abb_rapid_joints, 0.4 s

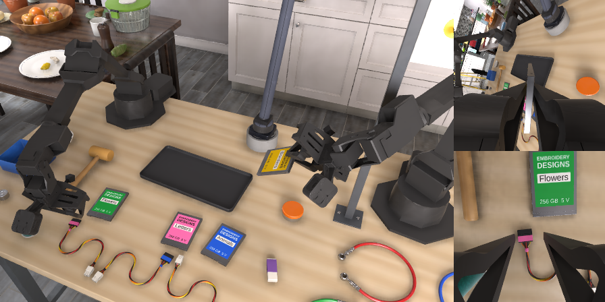R joints 21 43 59 4 88 9, 527 -276 840, -19 -1 -98, -21 98 3, 38. L joints 29 -12 117 55 71 22, 268 177 1031, -22 -77 -61, -29 64 -71, 6. Camera 852 340 1561, -66 -36 -66, -48 88 0
T_ROB_R: MoveAbsJ [21.1,43.5,59.0,3.7,88.1,8.5], vmax, fine, tool0;
T_ROB_R: g_MoveTo 37.9;
T_ROB_L: MoveAbsJ [28.6,-11.6,116.9,55.3,70.7,22.1], vmax, fine, tool0;
T_ROB_L: g_MoveTo 5.9;

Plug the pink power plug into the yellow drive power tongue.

T_ROB_R: MoveAbsJ [21.1,45.0,57.9,2.8,87.8,7.4], vmax, fine, tool0;
T_ROB_L: g_MoveTo 1.7;
